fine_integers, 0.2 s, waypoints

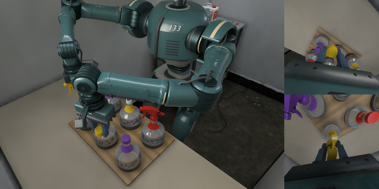R 471 -160 209, 1 -1 -100, 32 95 -1, 32. L 548 106 250, 0 0 -100, 35 -94 0, 32. Base. Camera 730 486 748, -53 -54 -65, -70 71 -1
47129,-16017,20912,5019,30897,-163,3194,54812,10606,25017,30892,5633,-39,3181,0,0,0

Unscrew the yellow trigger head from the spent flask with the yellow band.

47120,-15993,25664,5022,30898,-160,0,54807,10565,25040,30891,5632,-37,6,17,-9,-4
